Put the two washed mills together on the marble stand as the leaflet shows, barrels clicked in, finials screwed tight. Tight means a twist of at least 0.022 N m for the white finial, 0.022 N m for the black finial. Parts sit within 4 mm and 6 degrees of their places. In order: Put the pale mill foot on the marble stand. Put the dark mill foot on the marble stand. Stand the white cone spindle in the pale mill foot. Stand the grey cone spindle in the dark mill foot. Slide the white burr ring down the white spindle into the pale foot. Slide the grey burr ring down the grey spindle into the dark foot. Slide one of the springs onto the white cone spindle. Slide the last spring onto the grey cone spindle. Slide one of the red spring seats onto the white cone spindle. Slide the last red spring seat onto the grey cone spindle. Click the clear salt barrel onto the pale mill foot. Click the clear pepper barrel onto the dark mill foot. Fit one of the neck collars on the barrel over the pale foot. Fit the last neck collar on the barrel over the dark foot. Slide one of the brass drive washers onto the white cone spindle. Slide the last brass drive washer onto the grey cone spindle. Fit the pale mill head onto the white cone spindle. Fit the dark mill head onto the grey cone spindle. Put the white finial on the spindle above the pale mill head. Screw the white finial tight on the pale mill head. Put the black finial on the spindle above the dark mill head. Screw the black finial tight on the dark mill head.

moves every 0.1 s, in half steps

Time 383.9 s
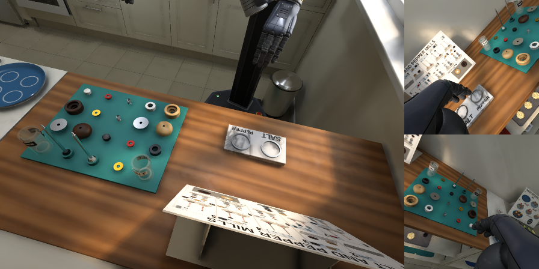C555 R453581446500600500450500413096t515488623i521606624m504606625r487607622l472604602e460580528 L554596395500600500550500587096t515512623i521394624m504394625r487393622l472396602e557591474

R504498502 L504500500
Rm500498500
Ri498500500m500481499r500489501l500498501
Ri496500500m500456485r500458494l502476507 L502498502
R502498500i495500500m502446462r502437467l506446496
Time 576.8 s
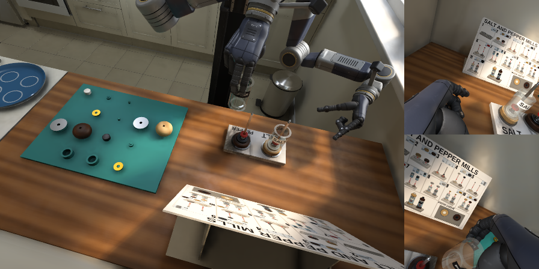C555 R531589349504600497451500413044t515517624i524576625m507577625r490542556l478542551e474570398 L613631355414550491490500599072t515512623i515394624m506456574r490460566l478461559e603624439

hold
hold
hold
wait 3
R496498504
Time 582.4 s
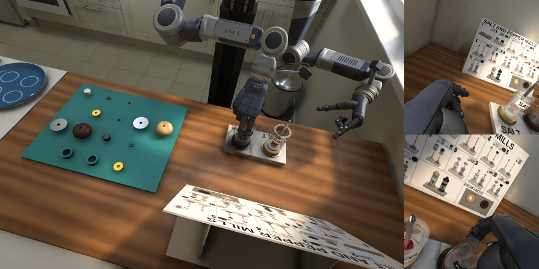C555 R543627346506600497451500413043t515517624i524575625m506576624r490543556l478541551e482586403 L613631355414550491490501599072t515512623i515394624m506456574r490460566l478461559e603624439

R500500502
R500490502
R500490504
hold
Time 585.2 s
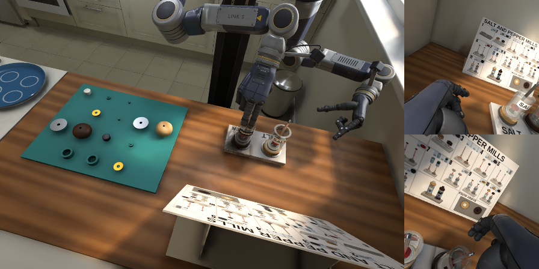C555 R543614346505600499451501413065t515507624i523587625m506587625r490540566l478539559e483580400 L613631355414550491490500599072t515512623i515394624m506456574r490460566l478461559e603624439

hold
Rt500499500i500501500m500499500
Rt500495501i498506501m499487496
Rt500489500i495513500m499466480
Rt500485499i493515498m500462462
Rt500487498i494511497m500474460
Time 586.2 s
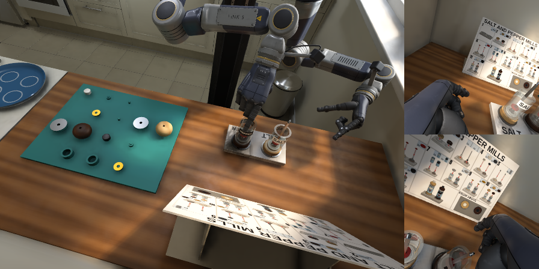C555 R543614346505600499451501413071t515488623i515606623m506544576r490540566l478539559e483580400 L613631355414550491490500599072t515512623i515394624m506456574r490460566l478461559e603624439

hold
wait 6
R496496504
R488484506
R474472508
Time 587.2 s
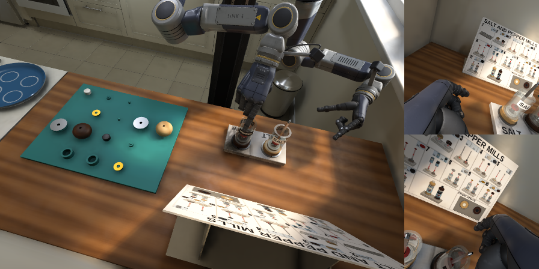C555 R543614346505600499451501413071t515488623i515606623m506544575r490540566l478539559e482579400 L613631355414550491490500599072t515512623i515394624m506456574r490460566l478461559e603624439

R446480512
R420498515500502498500t500510502i500490502e430516517
R406516519498504496500t500517502i500482502e416528531
R400526521494508492500t500516501i500484501e412540547
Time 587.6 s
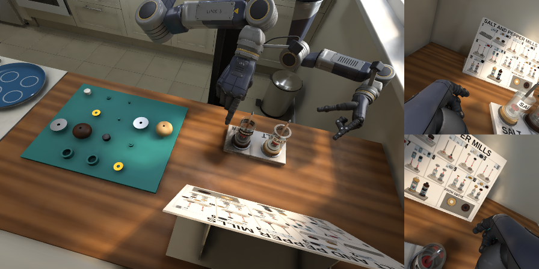C555 R527612349507600498450501413057t515497625i515595625m506544574r490540566l478539559e468583404 L613631355414550491490500599072t515512623i515394624m506456574r490460566l478461559e603624439

R400530523490512488500t500511500i500495500e414550563
R400530523486514486500t500504500i500496500e417552575
R400532523486516486500t500504500i500495500e425550585
R400532523488518486500t500509500i500488500m501500498r500500498l501500499e435548596
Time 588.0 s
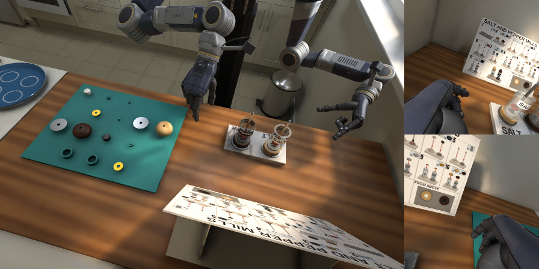C555 R508618352515598489443499418043t515507625i515587625m506544574r490540566l478539559e450594421 L613631355414550491490500599072t515512623i515394624m506456574r490460566l478461559e603624439

R400532523488518486500t500502500i500497500m501500500r500500501l501500500e447546604
R400532523486516486500t500498500i500503500r500500501e457546612
R400532523486516486500m500500501e469542616
R400532523486516484500e483536616
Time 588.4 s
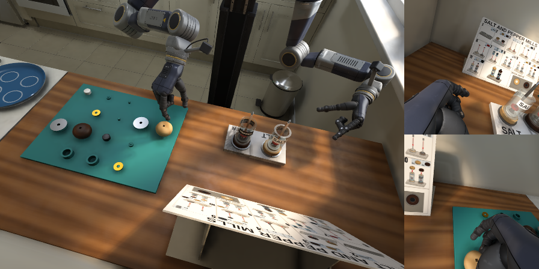C555 R487625356524594477433499426038t515510625i515583626m507544574r490540566l479539559e440604445 L613631355414550491490500599072t515512623i515394624m506456574r490460566l478461559e603624439

R400534523486516484500e495530614
R402536523488516486500e503524604
R408538521492512492500e505512584
R418542517e502504562
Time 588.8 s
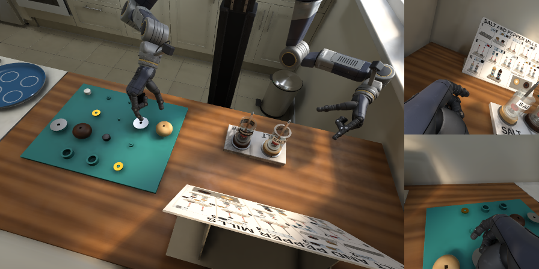C555 R464634361531588465424500435040t515509625i515585625m507544574r490540566l479539559e440609467 L613631355414550491490500599072t515512623i515394624m506456574r490460566l478461559e603624439

R440544512500502498500e502500540
R466542508e504502524
R486526506
R496508504
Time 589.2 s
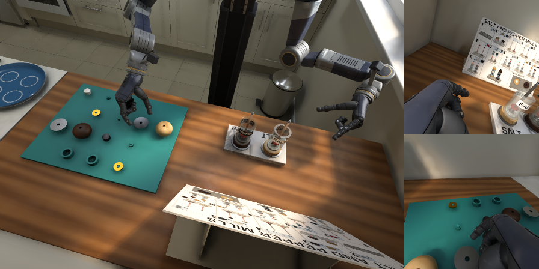C555 R455642362531588464424501435040t515509625i515585625m507544574r490540566l479539559e441609474 L612631355414550491490500599072t515512623i515394624m506456574r490460566l478461559e603624439

hold
hold
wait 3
R502498500
hold
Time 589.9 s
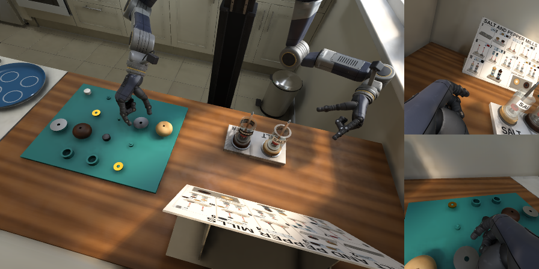C555 R455642362531588464424501435040t515509625i515585625m507544574r490540566l479539559e440609474 L613631355414550491490500599072t515512623i515394624m506456574r490460566l478461559e603624439

hold
hold
R500514502
R500530500
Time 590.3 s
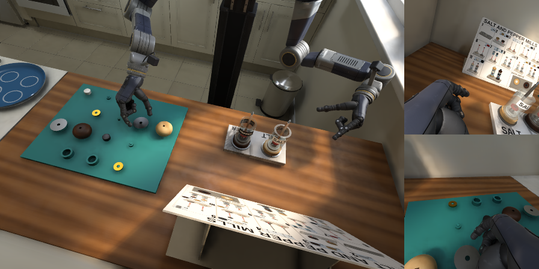C555 R455644362531588464424501435040t515509625i515585625m507544574r490540566l479539559e441610474 L613631355414550491490500599072t515512623i515394624m506456574r490460566l478461559e603624439

R498534500
R500528502
R500516502
hold
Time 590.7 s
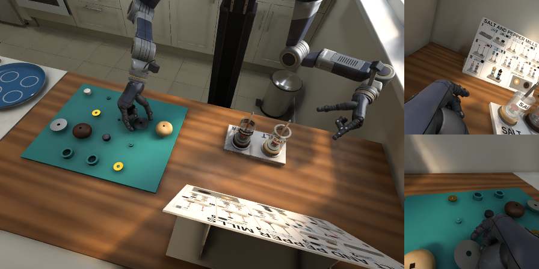C555 R455649362531588464424501435040t515509625i515585625m507544574r490540566l479539559e443612475 L613631355414550491490500599072t515512623i515394624m506456574r490460566l478461559e603624439

R500500502
Rt500504500i500496500
Rt500512500i500488500
hold
Rt500500499i500499500
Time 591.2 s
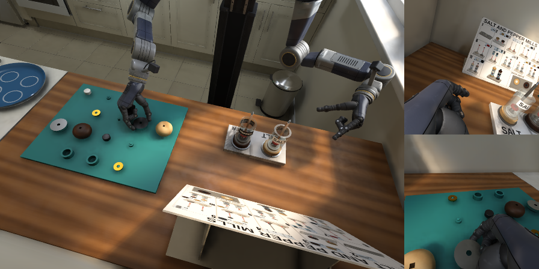C555 R455649362531588464424501435031t515515625i515578626m507544574r490540566l479539559e443612475 L613631355414550491490500599072t515512623i515394624m506456574r490460566l478461559e603624439

Rt501505499i501494499m500500498r500500498l500500499
Rt501512498i501488498m500500497r500500497l500500497
Rt501516498i501485498m500500497r500500497
Rt501519497i501482497m500500497r500500497l501500497
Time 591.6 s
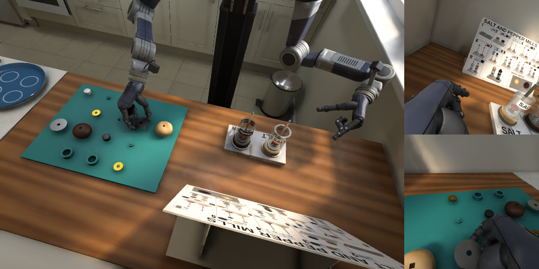C555 R455649362531588464424501435029t515516624i515577625m507544572r490540563l479539557e443612475 L613631355414550491490500599072t515512623i515394624m506456574r490460566l478461559e603624439

Rm500500497r500500497
Rm500500497r500500497l501501498
Rm500500497r500500497l500500498
R500494502
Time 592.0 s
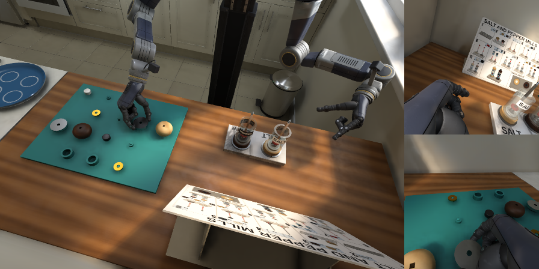C555 R455649362531588464424501435029t515516624i515576625m507544568r490540560l479540554e443612475 L613631355414550491490500599072t515512623i515394624m506456574r490460566l478461559e603624439

R504478502m500500497r500501497l500500498e490494496
R510460500e486492490
R526444498m500500497l500501498e488494478
R546434494e492496464
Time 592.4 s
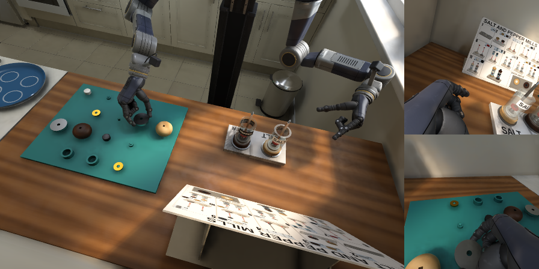C555 R457642361531588464424501435029t515516624i515576625m507544564r490541557l479540552e441610472 L612631355414550491490500599072t515512623i515394624m506456574r490460566l478461559e603624439

R568436491m500501498r500501499l500501499e498498450
R582444487e504500438
R588452485e511500428
R590456485r499502499l500501500e513496422
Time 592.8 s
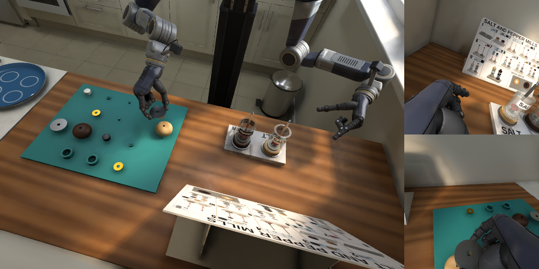C555 R474629358531588464424501435029t515516624i515576625m507545563r490542556l478541551e442610459 L613631355414550491490500599072t515512623i515394624m506456574r490460566l478461559e603624439

R592458487e517492416
R594458487e521486412
R592458487e527480410
R592458487e535476408
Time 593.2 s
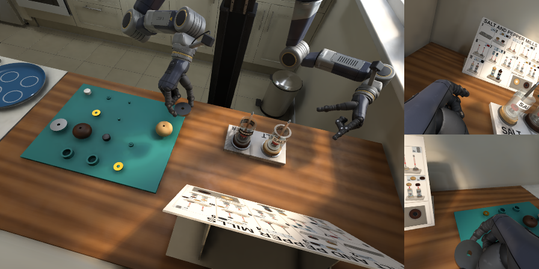C555 R494620355531588464424501436029t515516624i515576625m507545563r490543556l478542551e447607440 L613631355414550491490500599072t515512623i515394624m506456574r490460566l478461559e603624439

R592458487e543472410
R592460485e551468412
R592458487e557466418
R592458487498498500500e563462424
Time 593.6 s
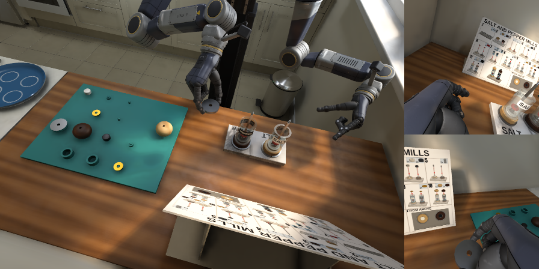C555 R514612351531588465424501436029t515516624i515576625m507545563r490543556l478542551e458600421 L613631355414550491490500599072t515512623i515394624m506456574r490460566l478461559e603624439

R592458487e568460433
R592460487e574460441
R594466487e578460449
R594476485e580460457
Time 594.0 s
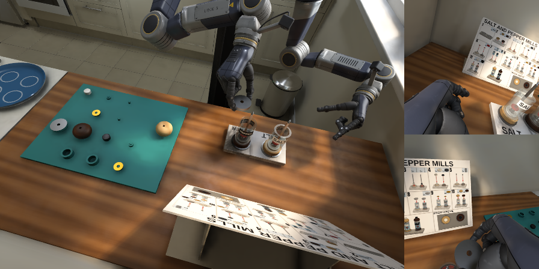C555 R535603348531588464424500435029t515516624i515576625m507545563r490543556l478542551e474592408 L613631355414550491490500599072t515512623i515394624m506456574r490460566l478461559e603624439

R588488483
R580498485
R562506488
R542508492
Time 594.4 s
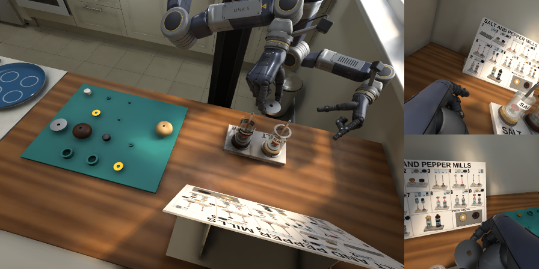C555 R553603344531588465424500435029t515516624i515576625m507545563r490543556l478542551e489586403 L613631355414550491490500599072t515512623i515394624m506456574r490460566l478461559e603624439

R520504496
hold
hold
hold
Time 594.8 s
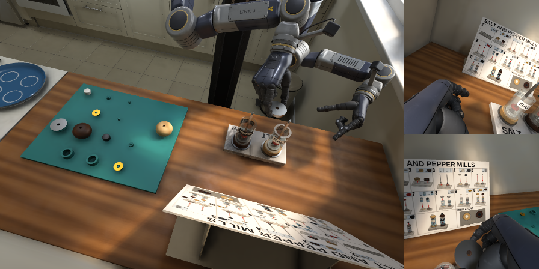C555 R556604343531588464424500435029t515516624i515576625m507545563r490543556l478542551e492586403 L613631355414550491490500599072t515512623i515394624m506456574r490460566l478461559e603624439

R498500504
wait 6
R498498504
hold
hold
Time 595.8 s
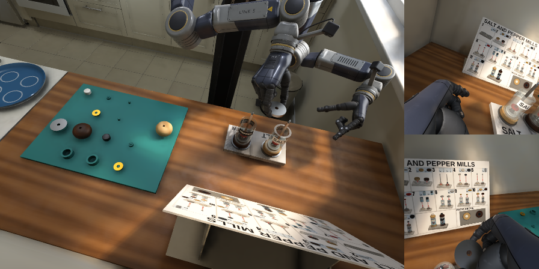C555 R556604344531588464424500435029t515516624i515576625m507545563r490543556l478542551e491586403 L613631355414550491490500599072t515512623i515394624m506456574r490460566l478461559e603624439

R512500498
R528504492
R540504490e536480494
R542504490
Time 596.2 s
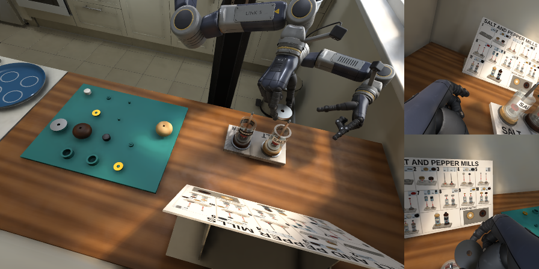C555 R561605342531588464424500435029t515516624i515576625m507545563r490543556l478542551e496584403 L613631355414550491490500599072t515512623i515394624m506456574r490460566l478461559e603624439

R536504492
R526504494
R512508498
R502514502
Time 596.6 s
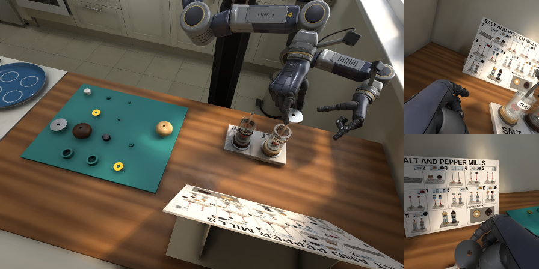C555 R567607340531588464424500435029t515516624i515576625m507545563r490543556l478542551e502582403 L613631355414550491490500599072t515512623i515394624m506456574r490460566l478461559e603624439

R498518504
R498520504
R498524502
R498526502
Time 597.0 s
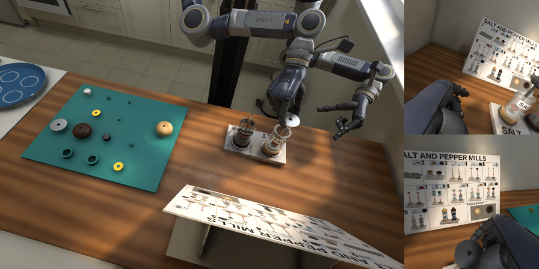C555 R567612340531588464424500435029t515516624i515576625m507545563r490543556l478542551e501584404 L613631355414550491490500599072t515512623i515394624m506456574r490460566l478461559e603624439

R500528504
R498528504502502498500
R498524502510502488500
R498518500516500478500
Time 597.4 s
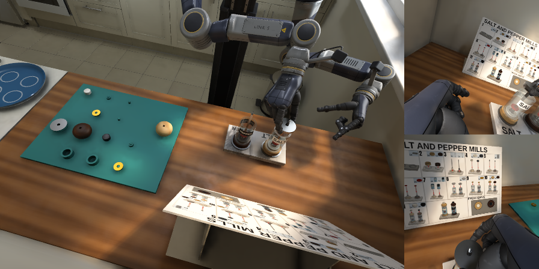C555 R568618340534588467424505436029t515516624i515576625m507545563r490543556l478542551e501587406 L613631355414550491490500599072t515512623i515394624m506456574r490460566l478461559e603624439

R496514500512500484500e486504498
R496510502
R496510500
R494506498
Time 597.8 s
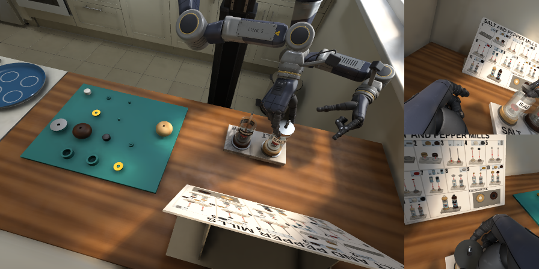C555 R567620340540587471424514436029t514516624i515576625m507545563r490543556l478542551e499588405 L613631355414550491490500599072t515512623i515394624m506456574r490460566l478461559e603624439

hold
hold
R500502504496500506500
R502506506490500512500
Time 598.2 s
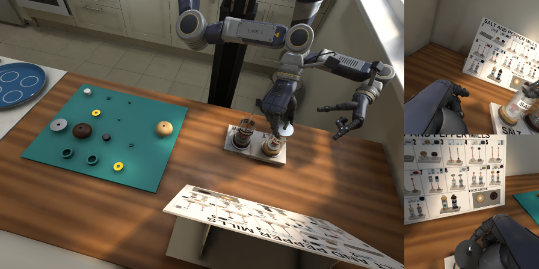C555 R567621339538588471424512436029t514516624i515576625m507545563r490543556l478542551e499588406 L613631355414550491490500599072t515512623i515394624m506456574r490460566l478461559e603624439

R504506506488500514500
R504504506488500512500
R502502506492500508500
hold
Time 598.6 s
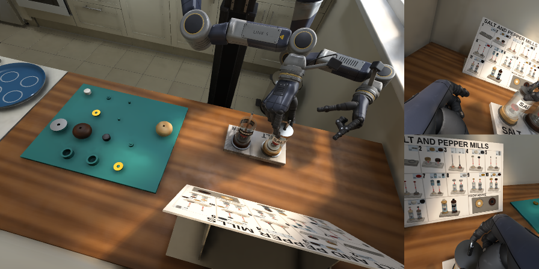C555 R568622340531588464424500435029t514516624i515576625m507545563r490543556l478542551e501588406 L613631355414550491490500599072t515512623i515394624m506456574r490460566l478461559e603624439

hold
hold
Rt500509499i501491499
Rt500501500i500500501
Rt500498500i500501500
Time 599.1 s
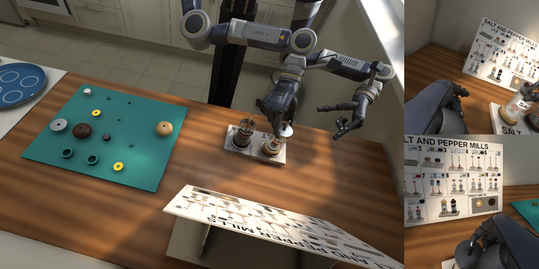C555 R568622340531588464424500435031t514515624i515578626m507545563r490543556l478542551e501588406 L613631355414550491490500599072t515512623i515394624m506456574r490460566l478461559e603624439

Rt500497500i500502500
Rt500496500i500503499
Rt500494500i500507500m500499503r500499502l500499501
Rt501495500m500499507r501496504l501498505
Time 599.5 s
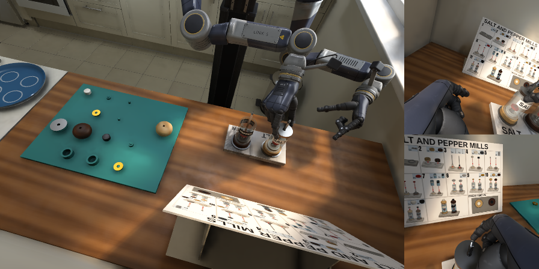C555 R568622340531588464424500435039t514510624i514584626m507544564r490542557l478541552e501588406 L613631355414550491490500599072t515512623i515394624m506456574r490460566l478461559e603624439

Rt501497500m500498507r500499505l500499503
Rm500500506r500499503l501499505
Rm500500505r500501504l501499504
hold
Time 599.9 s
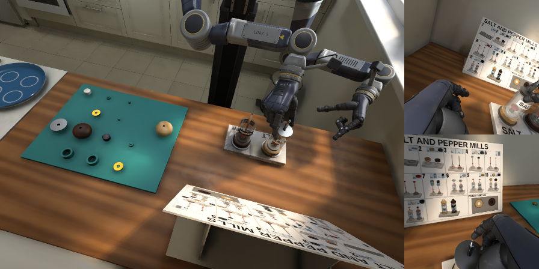C555 R568622340531588464424500435041t515508624i515586626m507543573r490541563l479540558e501588406 L613631355414550491490500599072t515512623i515394624m506456574r490460566l478461559e603624439

Rr500500503l500500502
Rl500500501
Rr500500502
Rr500500501
R498486502r500499501
R498466502
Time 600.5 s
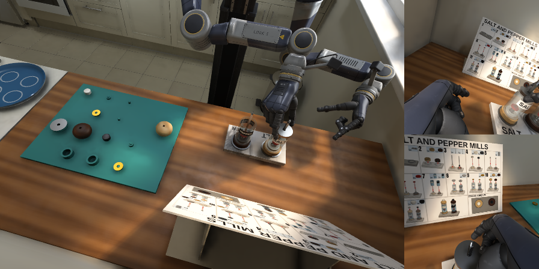C555 R568621340531588464424500435041t515508624i515586626m507543574r490541566l478539559e501588406 L613631355414550491490500599072t515512623i515394624m506456574r490460566l478461559e603624439

R496442502
R494422504
R476414506e484468482
R448422508e460476482
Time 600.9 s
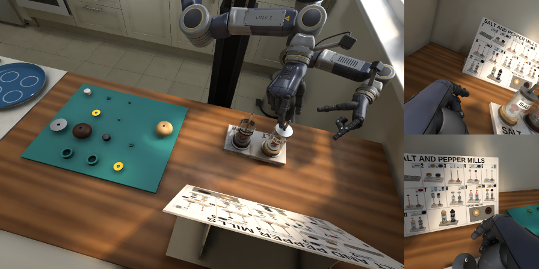C555 R566606340531588464424500435041t515508624i515586626m507543574r490540566l479539559e500583403 L613631355414550491490500599072t515512623i515394624m506456574r490460566l478461559e603624439

R422448509
R404484511
R396508513
R394518513e412536525
